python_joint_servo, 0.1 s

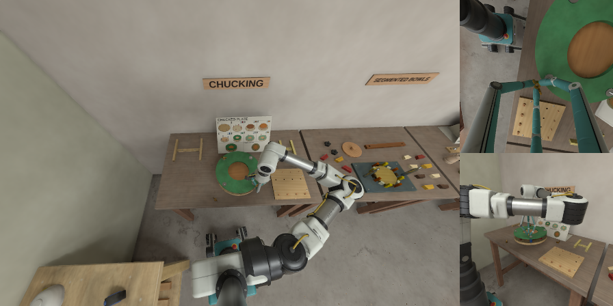R joints 82 67 -70 126 -88 101 -96, 367 -231 136, 0 0 -100, 91 -42 0, 10, tips 0 -10 198, 11 6 199, -10 6 198. Torso joints 332. Base. Head -10 58. Camera 88 -21 1007, 52 -9 -85, -17 -98 0
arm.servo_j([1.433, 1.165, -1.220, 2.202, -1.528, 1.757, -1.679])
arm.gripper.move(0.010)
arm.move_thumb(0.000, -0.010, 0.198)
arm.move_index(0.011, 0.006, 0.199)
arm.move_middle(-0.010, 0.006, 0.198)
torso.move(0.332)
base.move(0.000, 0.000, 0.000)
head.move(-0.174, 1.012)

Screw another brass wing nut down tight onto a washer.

arm.servo_j([1.437, 1.140, -1.204, 2.158, -1.532, 1.775, -2.075])
arm.gripper.move(0.000)
arm.move_thumb(0.000, 0.002, 0.193)
arm.move_index(-0.009, -0.005, 0.190)
arm.move_middle(0.009, -0.002, 0.191)
head.move(-0.173, 1.012)
